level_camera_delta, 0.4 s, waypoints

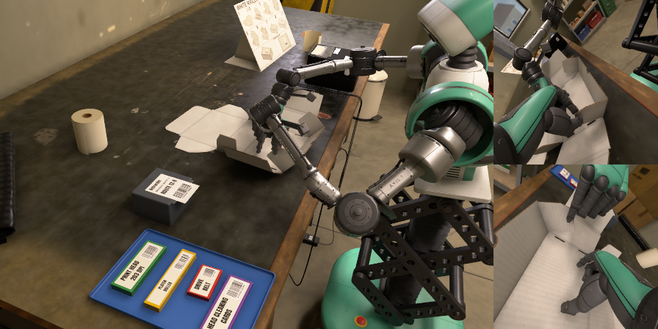R 109 732 1132, 0 100 1, -61 0 -79, 55, tips 14 -1 125, 14 95 125, 6 44 72, -10 40 64, -21 40 58. L 123 670 1006, -5 99 11, -45 8 -89, 0, tips 16 -40 124, 17 -51 125, 6 -45 63, -10 -42 56, -22 -42 51. Base. Camera 748, 3 59 81, 100 -5 0

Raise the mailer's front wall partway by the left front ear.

R501511501500500499501t501500500i501500500m500500501r500500501l500500500 L477525513502500504501t502474488i504525487m500500500r500500500l500500500 B500500500
